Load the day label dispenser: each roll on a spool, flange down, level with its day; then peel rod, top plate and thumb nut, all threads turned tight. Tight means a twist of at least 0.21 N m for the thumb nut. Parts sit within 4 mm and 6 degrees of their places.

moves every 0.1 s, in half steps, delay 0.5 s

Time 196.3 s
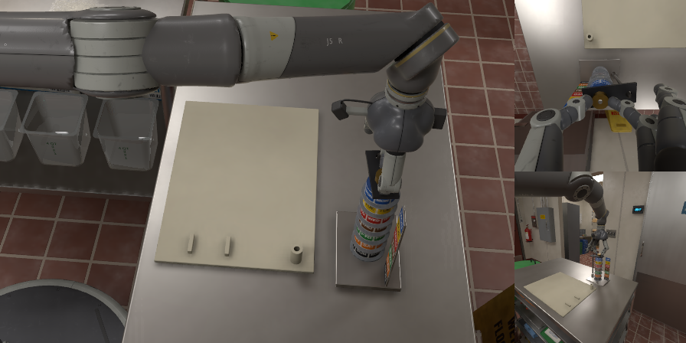C551 R555724429500600500522500598026t500474675i530599675m500523678r470605672e460640405

R498502500500462500500t500497500m500503500e501510490
R500500500500440500500i500502499m500503500r500502499
R500500500500420500500i500510494r500509494
R500500500500404500500t500499500i500515491r500512492
R500500500500398500500t500499500i500514490r500508494e503526486
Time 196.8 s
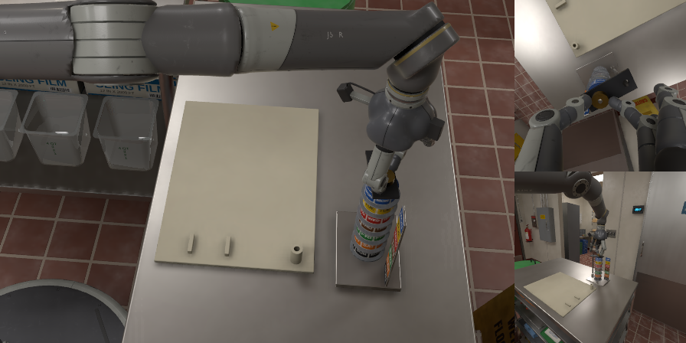C551 R555724429500600500552500585030t500472676i530599675m500525678r470604673e460637408

R500500500500400500500i500512491r500510492
R500502500500400500500i500506495r500509492
R500500500498398500500i500507494r500509493
R500500502498400500500i500506495
R500500502500400500500i500506495e501526490
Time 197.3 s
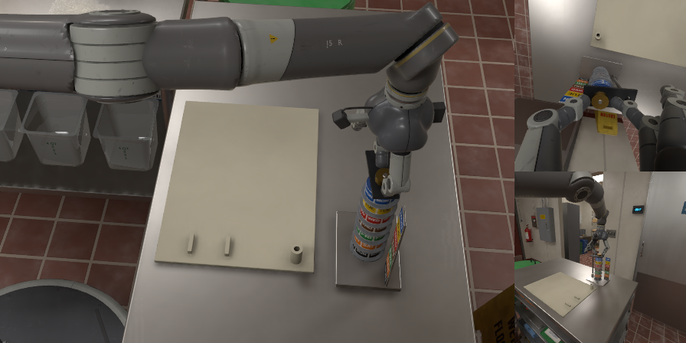C551 R555724429500600500492500600036t500470676i530608670m500529678r470611668e460641405

R500500500500400500500i500505496r500505496
R500500498500400500500i500505496r500504496
R500500500500400500500i500505496
R500500500500398500500i500505496r500504497e499526492
R500500502500400500500i500505496r500503497
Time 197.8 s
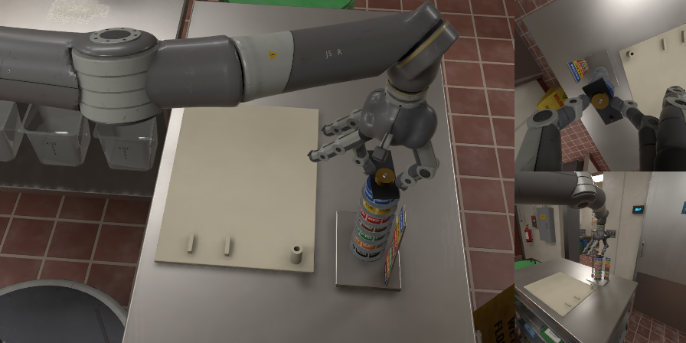C551 R555724429500600499408500540036t500469676i530616665m500529678r470620661e460646402

R500502500500400500500r500504497
R500500502500400500500
R500500500500400500500i500502498e498524496
R498500500500398500500
R500500500500400500500
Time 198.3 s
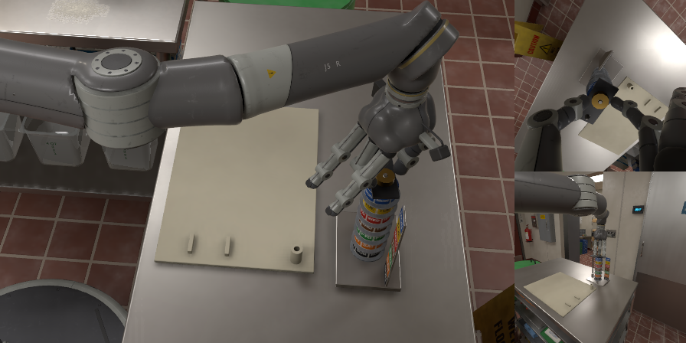C551 R555724429500600500417500445036t500469676i530622660m500529678r470623659e460653400

R500500500500400500500
R500500502500400500500e500526500
R498500500500400500500
R500500500500402500500
R500500500500404500500
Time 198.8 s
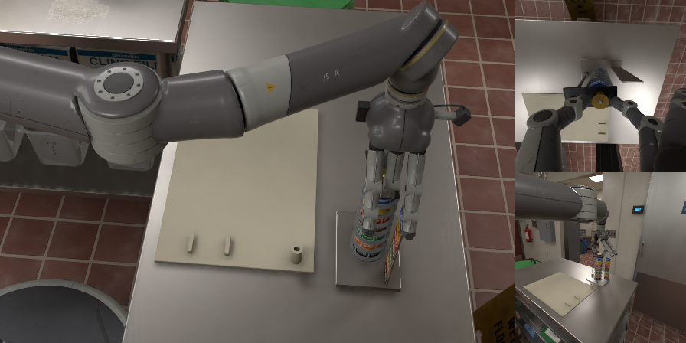C551 R555724429500600500501500400036t500469676i530623659m500529678r470624658e461659399

R500500502498404500500e500520504
R500500500498404500500
R500500500500404500500
R500500500500404500500e501520506
R498500500500410500500
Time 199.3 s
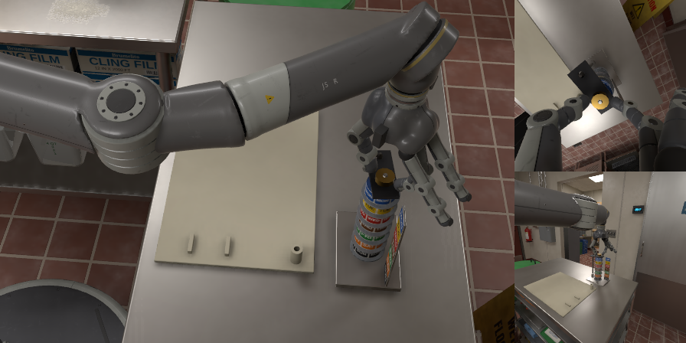C551 R555724429500600500583500444037t500469676i530623659m500529678r470624658e461664399

R500500500498422500500
R500500500498436500500t500505500i500502498m500494500
R500502500500456502500
R500500500500474500500
Rt500501500m500499499
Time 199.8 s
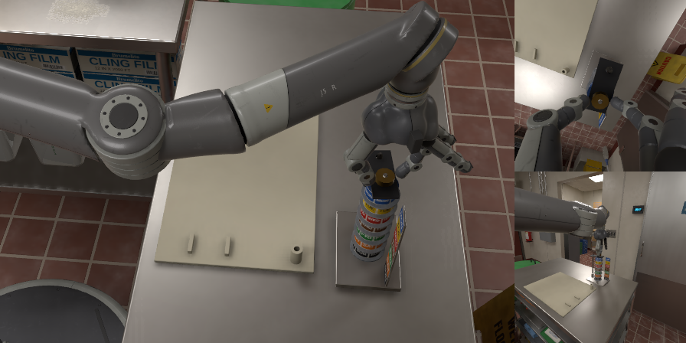C551 R555724429500600500594500534037t500469676i530623659m500529678r470624658e461670401

Rt500503499i500502498m500494498r500499500
Rt500506498i500498501m500489496r500497503
Rt500509497i500494505m500485495r500493506
R500498500500514500500i500492506r500492506
R500498500500542500500i500494505m500487496r500491507e502498502
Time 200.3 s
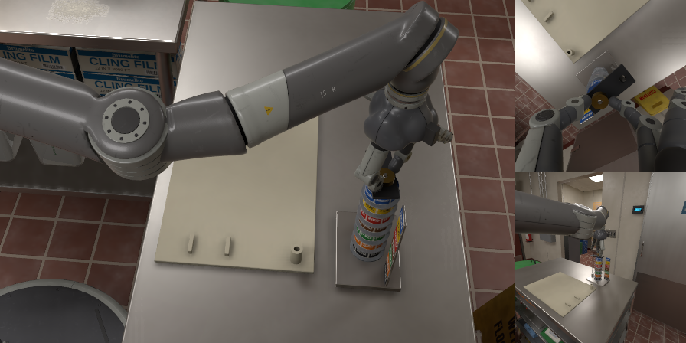C551 R555724429500600500569500572030t500472676i530622659m500525679r470624658e461671401

R500498498500568500500i500496503r500492506
R500498500500586500500i500498501r500492505
R500498500500596500500i500498501r500496503
R500498498500600500500e496486496
R498500498500600500500i500496502r500497502
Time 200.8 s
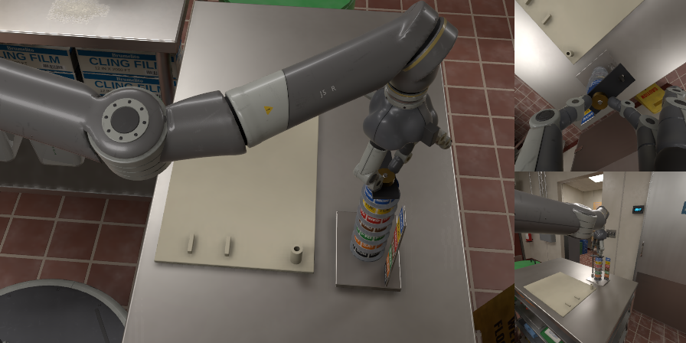C551 R555724429500600500576500565027t500473675i530612667m500523678r470615665e461671401

R498498500500598500500i500495503r500499500
R498498500500600498500i500494503e499484492
R498500500500600498500i500495503
R498498500502600500500
R498498500502600500500i500496502e500484498
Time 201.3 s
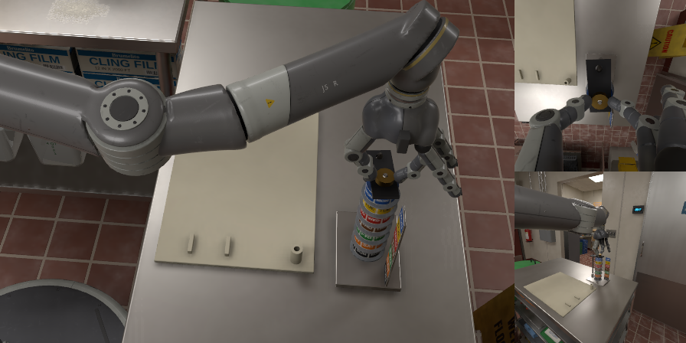C551 R555724429500600499599500484027t500473675i530608670m500523678r470609670e461668401

R498498500500598500500
R498498500500598500500
R498498500500598500500
R500498500500600500500i500498501e496482500
R500498500500600500500
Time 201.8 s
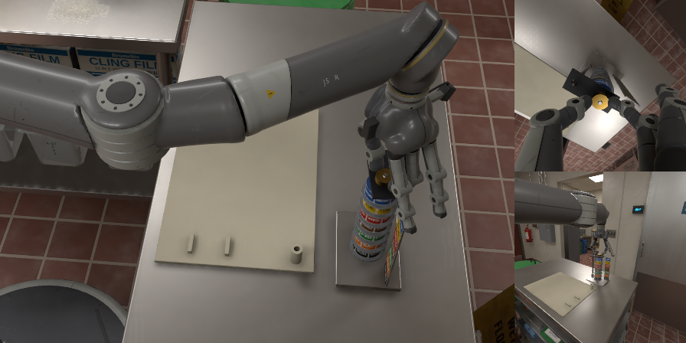C551 R555724429500600500550500414027t500474675i530601674m500524678r470602674e461662399

R498498502500598500500
R498498502500598500500e498484500
R500498500500600500500
R500498500500600500500
R500498502500600500500
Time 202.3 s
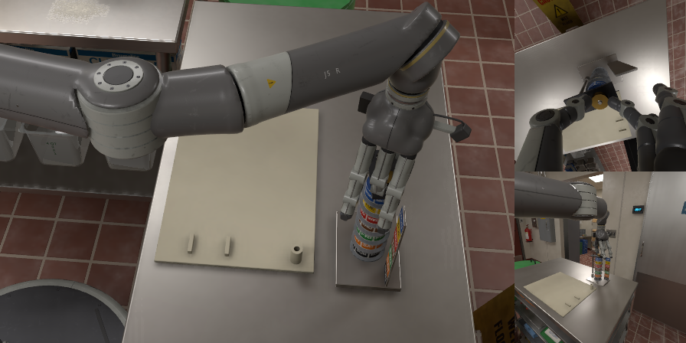C551 R555724429500600500457500410027t500473675i530598675m500523678r470602674e461657399

R500498502500598500500
R500498500500598500500e499482506
R500498500500600500500
R500498500500600500500
R500498500500600500500
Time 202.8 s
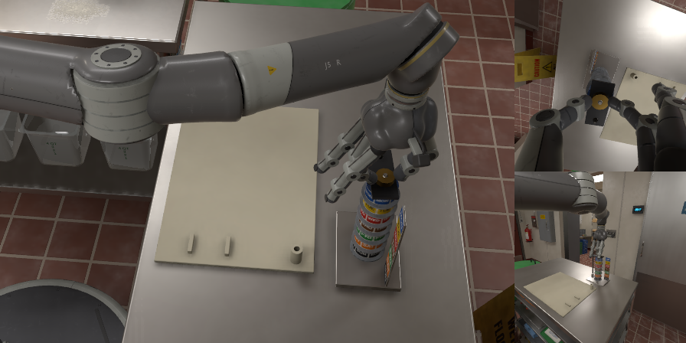C551 R555724429500600500400500495027t500474675i530597676m500524678r470602674e460651400

R500498500500598500500e503482512
R500498500500598500500
R502498500500600500500
R500498498500592500500
R500498498500582500500e501490508
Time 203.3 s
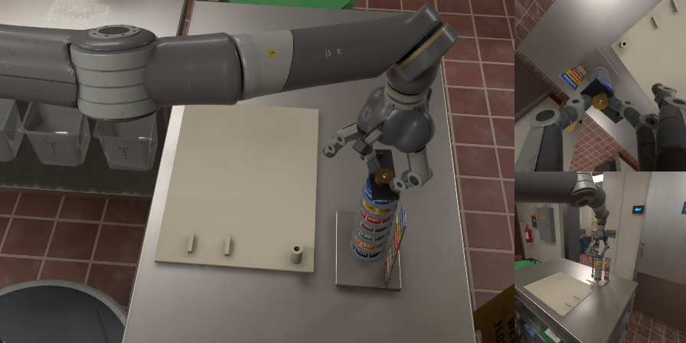C551 R555724429500600500439500580027t500474675i530597676m500524678r470602674e460645402

R500498498500564500500t500504499m500493498r500503498
R500498498500544500500t500500499m500499500r500501500
R500498498500522500500t500498500m500501500
R500498498500502500500t500497500m500503500
R500500498500478500500t500497500
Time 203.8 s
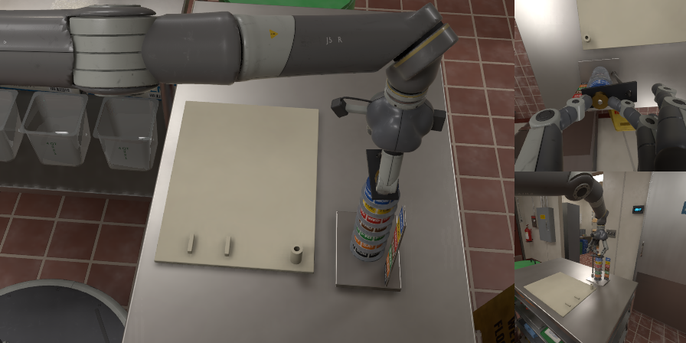C551 R555725429500600500527500596027t500474675i530597676m500524678r470602674e460639406

R498500500500454500500i500502499m500503499
R498500502500430500500t500499500i500505497r500504498
R500500502500410500500i500510494m500502500r500508495
R500502502500398500500t500499500i500516490r500511492
R500502500500396500500i500518488r500515489e503526486
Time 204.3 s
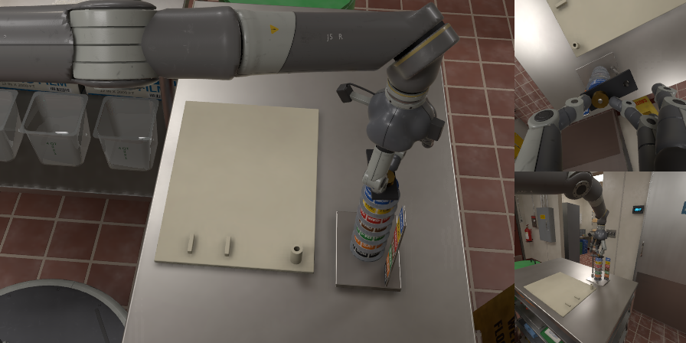C551 R555724429500600500551500586032t500471675i530597676m500526679r470602674e460638407

R500500500500396500500i500516488r500512491
R500500500498398500500i500511492r500509493
R500500500498396500500i500507494r500505496
R500502500500396500500i500504497r500506495e501528488
R500500500500398500500
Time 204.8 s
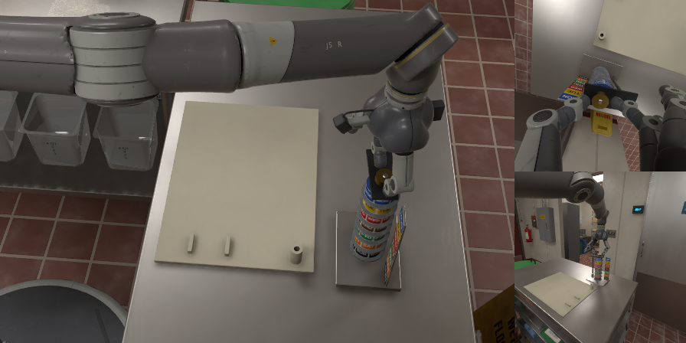C551 R555724429500600500473500596037t500470675i530609669m500529678r470609670e460641404

R500502500500400500500
R500500502500402500500r500502498
R500500502500402500500r500502498e501524494
R500500500500402500500
R500502498500402500500r500503497
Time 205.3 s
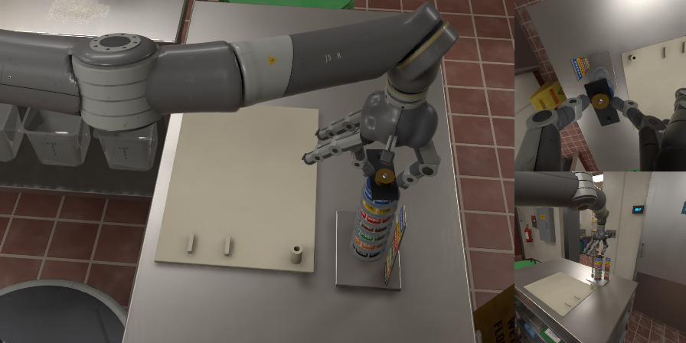C551 R555724429500600500404500528037t500469675i530624657m500529678r470622660e460648401

R500500500500402500500
R500500502500402500500e500524498
R498500502500402500500
R500502500500402500500
R500500500500402500500
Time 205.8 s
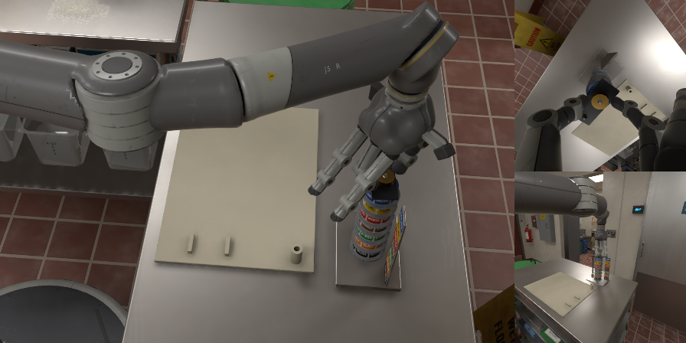C551 R555724429500600500417500444037t500469675i530625657m500529678r470622659e460654400

R500500500500402500500e502526500
R500500500500402500500
R500502500500402500500
R500500502500402500500
R498500502500412500500e498518500
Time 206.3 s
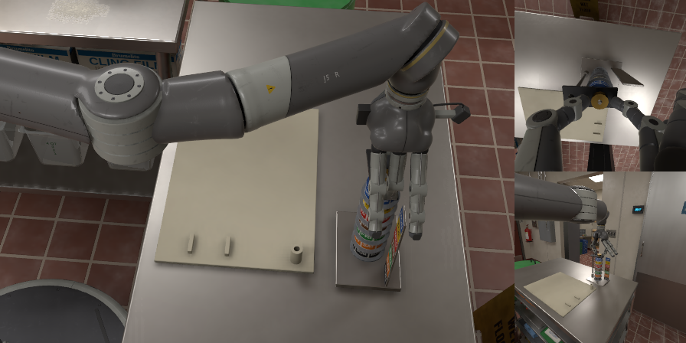C551 R555725429500600500499500400037t500469675i530625657m500529678r470622659e461660399

R500500500500426500500
R500500498500454500500
R500498500500482500500
hold
hold
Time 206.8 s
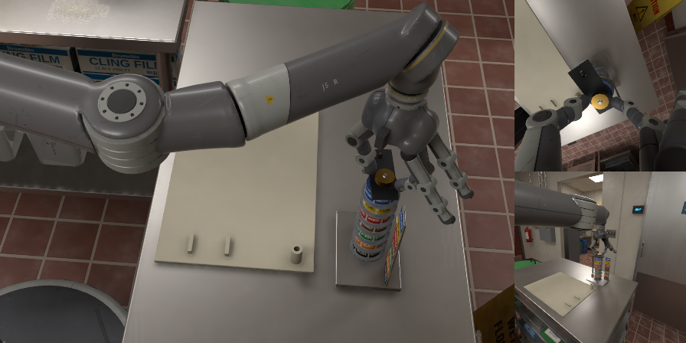C551 R555725429500600500581500442037t500469675i530625657m500529678r470622659e461665400

R500500502500508500500
R500500502500512500500t500503501m500496500r500502498
R500500502500508500500t500504501m500495500
Rt500504500m500495500
R500500500t500505500m500495500r500503497
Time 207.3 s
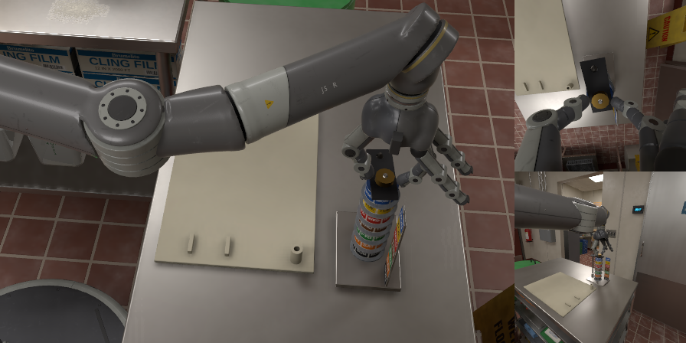C551 R555725429500600500597500476037t500469675i530625657m500529678r470622659e461667400

Rt500506500m500499500
Rt500501500m500498500
Rt500503499i500498501m500493498r500503497
Rt500506497i500494505m500488496r500499501
R500500500500504500500t500508497i500493506m500485495r500495504
